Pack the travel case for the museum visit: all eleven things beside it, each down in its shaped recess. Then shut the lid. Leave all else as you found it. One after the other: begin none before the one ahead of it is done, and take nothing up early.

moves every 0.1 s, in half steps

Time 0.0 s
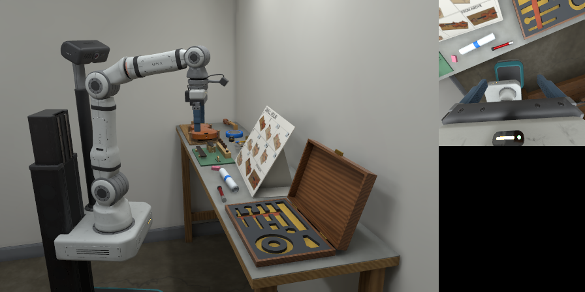C516 R479576564500600499492499400110e393542588

hold
R500496500
R500490500e500490500
R500482500e500480500
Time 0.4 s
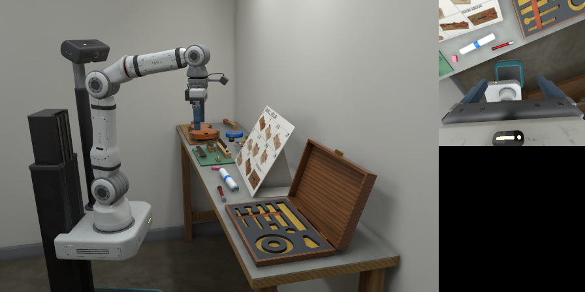C516 R479574564500600499492499400110e393541588

R500472500e500470500
R500462500e500464500
R500454500e500460500
R500448500e502458498
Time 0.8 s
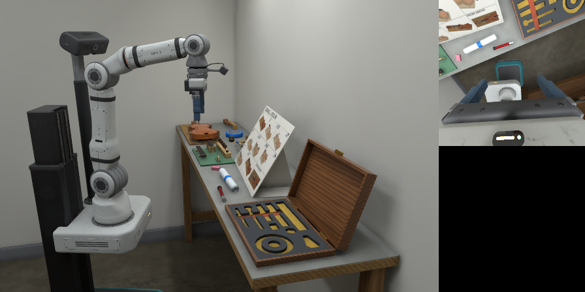C516 R479567564500600499492499400110e393533588

R500450500e502458498
R500458500e500458500
R500460500e500458500
R500458500e500458500
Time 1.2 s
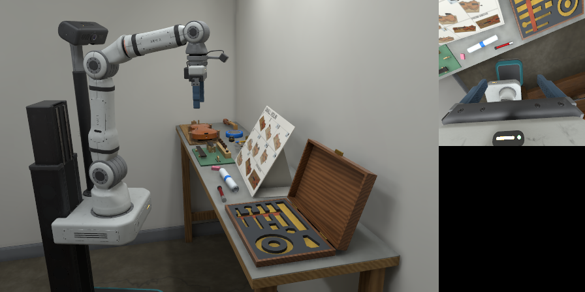C516 R479557564500600499492499400110e393524588

R500458500e500458500
R500460500e500458500
R500460500e500458500
R500458500e500458500
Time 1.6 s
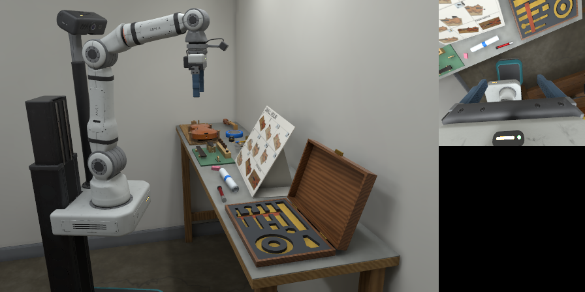C516 R479546564500600499492499400110e393515588

R500458500e500458500
R500458500e500458500
R500458500e500458500
R500460500e500458500
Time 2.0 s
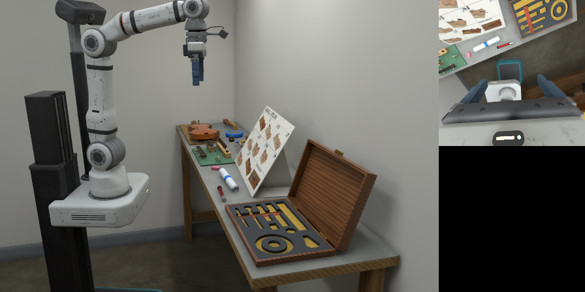C516 R479537564500600499492499400110e393506588

R500460500e500458500
R500458500e498458500
R500456500e500458500
R500456500e500458500
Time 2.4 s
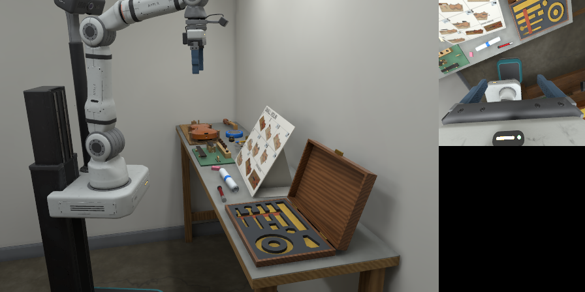C516 R479528564500600499492499400110e393497588

R500458500e500458500
R500460500e498458500
R500458500e500458500
R498460500e498458500
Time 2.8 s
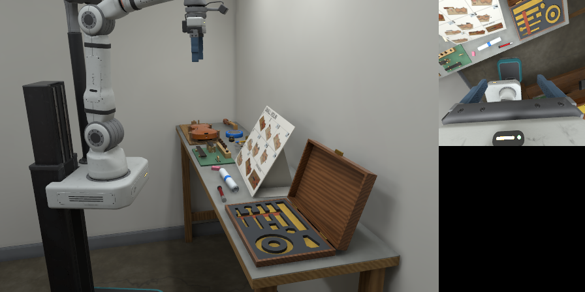C516 R479519564500600499492499400110e393488588

R500466500e498458502
R500476500e496464501
R500486500e498478502
hold
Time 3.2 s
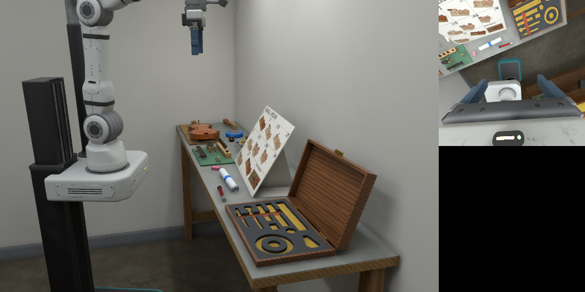C516 R479515564500600499492499400110e393480588

hold
hold
B500500502
R500498500 B501500508
B503500517
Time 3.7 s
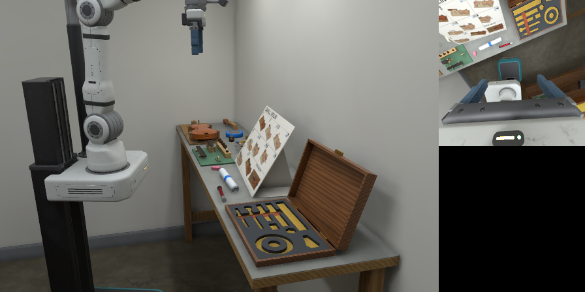C516 R479514564500600499493499400110e393480588

B504500528
R502500502 B504500538
B506501548
B507501557
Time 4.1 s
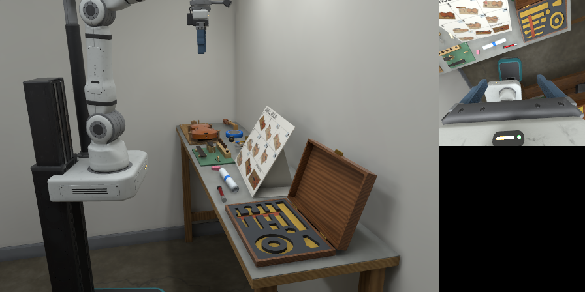C516 R483514572500600499501499400110e395480590

B508501567
B508501576
R498498502 B510502583
B511503591
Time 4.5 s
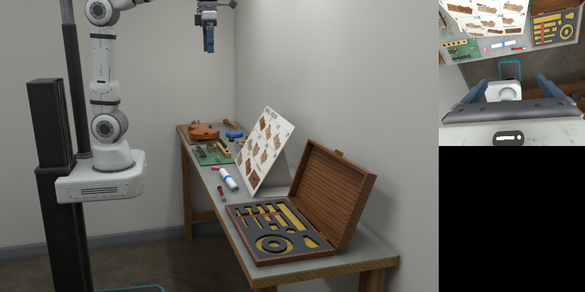C516 R487514587501600499514499401110e398480592

B512503598
B512503602
R496498497 B514505604
R501500504500498500500 B514506608
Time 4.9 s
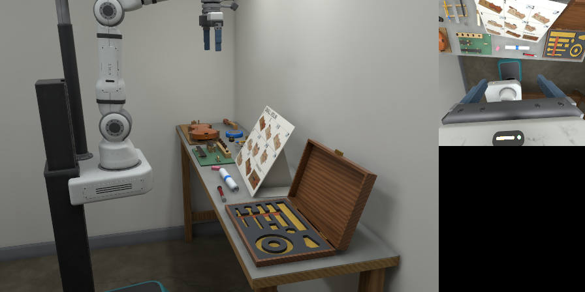C516 R491514617501600499538499408110e403480598

R503502507 B511503608
B511506610
B516512599
B515511591
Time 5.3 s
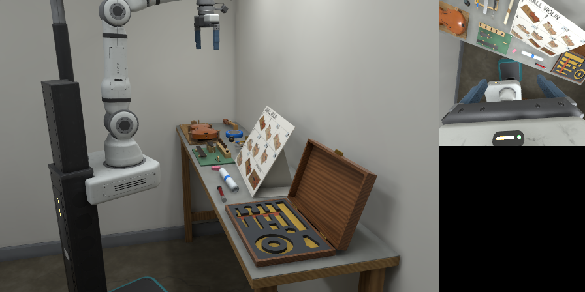C516 R484515650501600499564499423110e405480606

B511505584
B513508588
B513513578
B510509578
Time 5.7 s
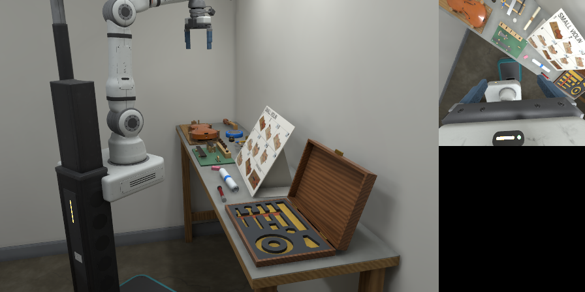C516 R473515675501600499581499441110e407480612

B511509583
B515515570
B514514561
R501502506 B511509555
